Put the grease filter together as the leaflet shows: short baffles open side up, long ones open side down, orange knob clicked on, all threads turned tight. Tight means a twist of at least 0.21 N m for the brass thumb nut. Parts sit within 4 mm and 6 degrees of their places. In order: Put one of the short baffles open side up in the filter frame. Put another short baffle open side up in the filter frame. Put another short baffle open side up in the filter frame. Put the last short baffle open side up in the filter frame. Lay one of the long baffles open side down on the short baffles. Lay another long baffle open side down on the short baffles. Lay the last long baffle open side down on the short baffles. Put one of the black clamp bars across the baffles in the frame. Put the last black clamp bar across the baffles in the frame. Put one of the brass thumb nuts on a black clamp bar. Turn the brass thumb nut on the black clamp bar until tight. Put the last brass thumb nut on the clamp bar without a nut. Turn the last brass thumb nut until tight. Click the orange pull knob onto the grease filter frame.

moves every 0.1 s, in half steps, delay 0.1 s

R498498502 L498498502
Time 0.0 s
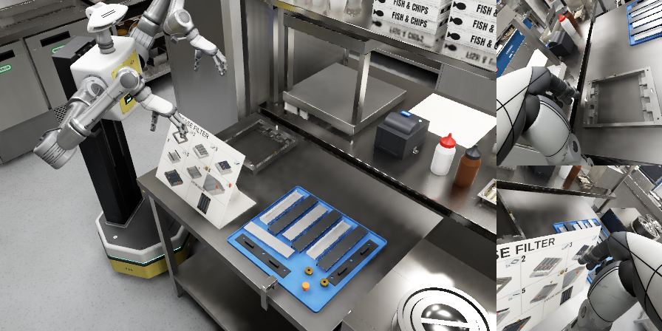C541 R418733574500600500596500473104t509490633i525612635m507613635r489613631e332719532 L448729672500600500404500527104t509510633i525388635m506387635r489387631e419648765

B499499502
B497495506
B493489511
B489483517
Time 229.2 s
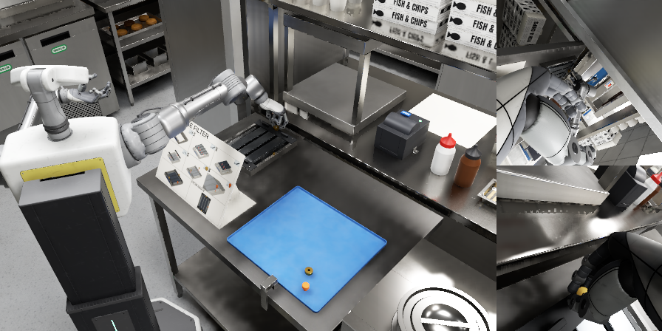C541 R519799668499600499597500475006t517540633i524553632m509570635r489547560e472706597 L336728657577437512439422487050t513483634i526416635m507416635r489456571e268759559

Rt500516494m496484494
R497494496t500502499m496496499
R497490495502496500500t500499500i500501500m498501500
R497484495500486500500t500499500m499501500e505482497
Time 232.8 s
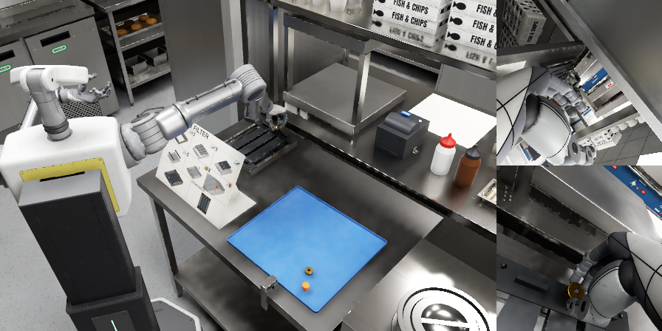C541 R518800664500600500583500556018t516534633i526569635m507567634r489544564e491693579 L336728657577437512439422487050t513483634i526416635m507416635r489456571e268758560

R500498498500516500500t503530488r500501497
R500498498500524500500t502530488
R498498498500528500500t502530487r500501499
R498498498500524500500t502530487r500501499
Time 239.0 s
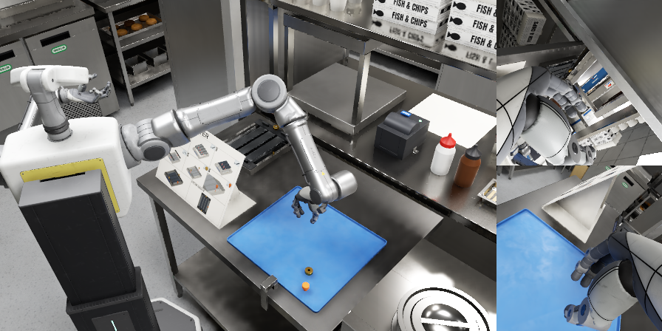C541 R537782504500600501425499566034t514526634i525576635m507576635r489543571e509677532 L336728657577437512439422487050t513483634i526416635m507416635r489456571e268758560

R491522400498462500500e515550472
R492526404498462498500e513542467
R492528414498464498500e511534465
R496534431498466500500e508530468
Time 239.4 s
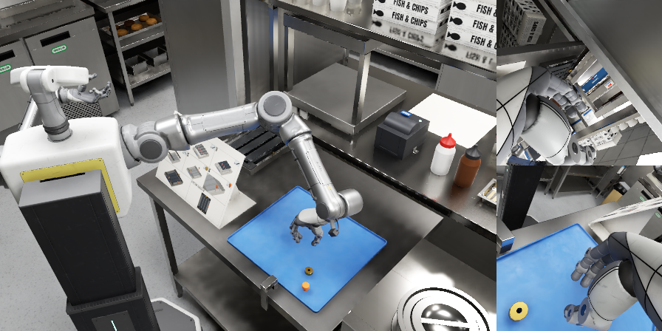C541 R536787483500600501409500542034t514526634i525576635m507576635r489543571e512689527 L336728657577437512439422487050t513483634i526416635m507416635r489456571e269758560

R498536451500470500500e506528472
R500534469500476498500e503520485
R499526484498484498500e503518495
R499512494e503508495
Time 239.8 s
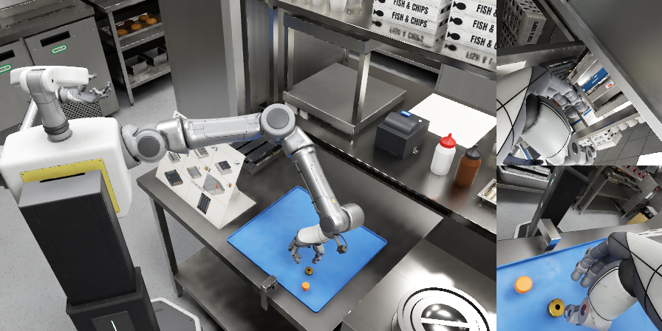C541 R535795471500600501402500521034t514526634i525576635m507576635r489543571e514695520 L336728657577437512439422487050t513483634i526416635m507416635r489456571e269758560

R497504496500498500500
hold
hold
R500498498
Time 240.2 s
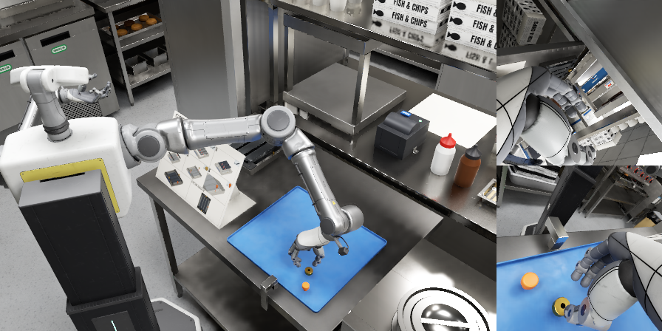C541 R535797471500600500402500517034t514526634i525576635m507576635r489543571e514696520 L336728657577437512439422487050t513483634i526416635m507416635r489456571e269758560

hold
R506508499
R514520499
R512526499498498498500
R505528497
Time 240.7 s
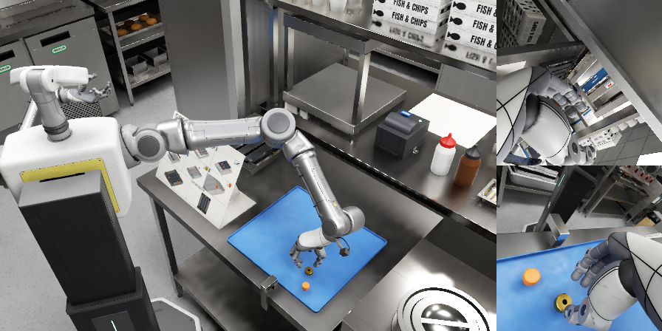C541 R537799471500600500402500517034t514526634i525576635m507576635r489543571e514698519 L336728657577437512439422487050t513483634i526416635m507416635r489456571e269758560

R500524498
R498518498502500500500
R498516498
R500516498
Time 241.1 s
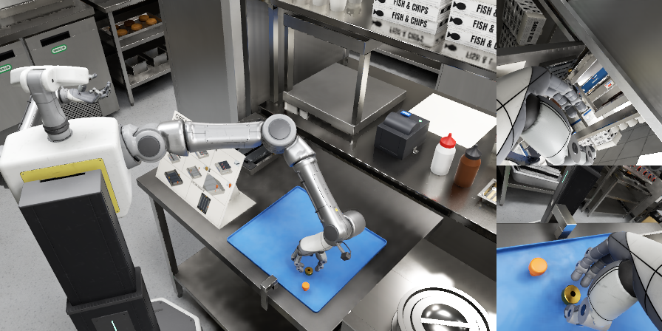C541 R538804471500600499401500516034t514526634i525576635m507576635r489543571e514702517 L336728657577437512439422487050t513483634i526416635m507416635r489456571e269758560

R500512498
hold
hold
hold
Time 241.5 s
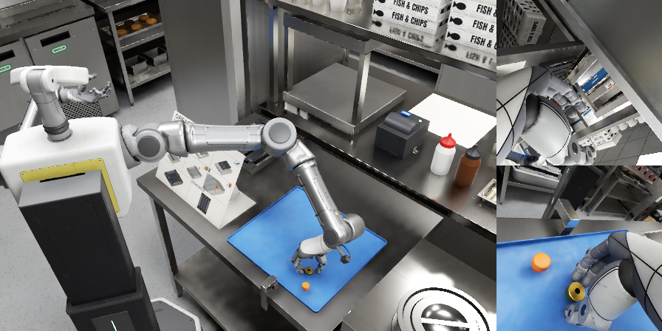C541 R538807471500600500401500516034t514526634i525576635m507576635r489543571e514704517 L336728657577437512439422487050t513483634i526416635m507416635r489456571e269758560

hold
hold
R500500498
hold
R500500498
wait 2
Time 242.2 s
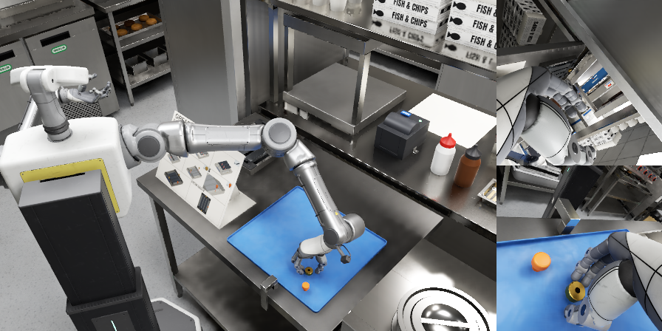C541 R538807471500600500401500516034t514526634i525576635m507576635r489543571e514704517 L336728657577437512439422487050t513483634i526416635m507416635r489456571e269758560

Rt500501500i500501500
R498500498t501504500i500497500m500496500
Rt501507500i500494500m500493500
Rt501504500i500490500m500496500
Rt501503500i500497500m500496500
Rt500499500i500501500m500498500
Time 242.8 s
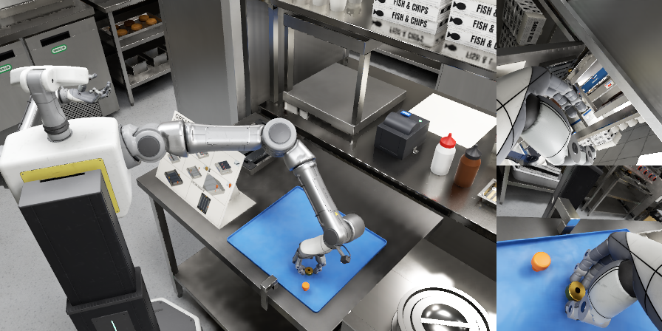C541 R538807471500600500401500516024t515531634i526570635m507571635r489543571e514705517 L336728657577437512439422487050t513483634i526416635m507416635r489456571e269758560

Rt500507498i499499499m500497499r500500499
R499500496t501514497i499495499m500495498r500500497
Rt501509498i500496500m500497499
Rt500510497i500495499m500496498r500500497
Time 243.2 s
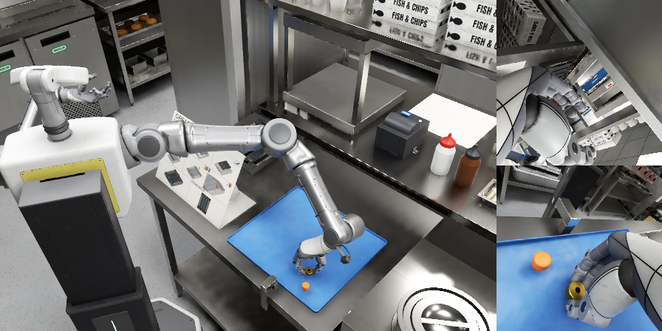C541 R538808471500600500401500516021t516533634i525570635m507569635r489543569e514705516 L336728657577437512439422487050t513483634i526416635m507416635r489456571e269758560

R498494498t501513496i499493498m500494498r500500497
R496466503500496500500t501513497r500500497
R496436511500490500500t501514497i499492498m500492498r500500497
R491420535500482500500t501515496r500501497
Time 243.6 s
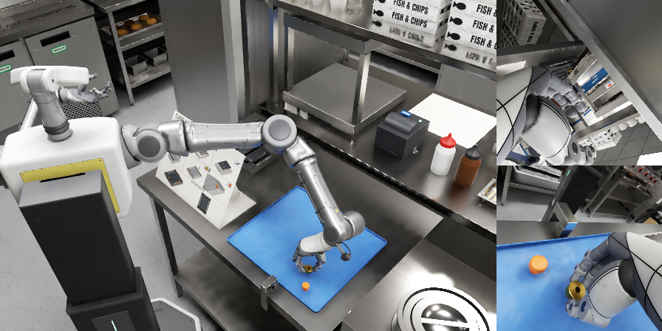C541 R538803472500600500401500514020t516533634i526570635m507569635r489543566e514702518 L336727657577437512439422487050t513483634i526416635m507416635r489456571e269758560

R482424561500474502500t501517494i499491497m499491496r500501497
R478442582500468502500t501520493i498490497m499490496r500501497
R477464597500468502500t502520493i498489497r500501498
R477480605500468502500t501520493
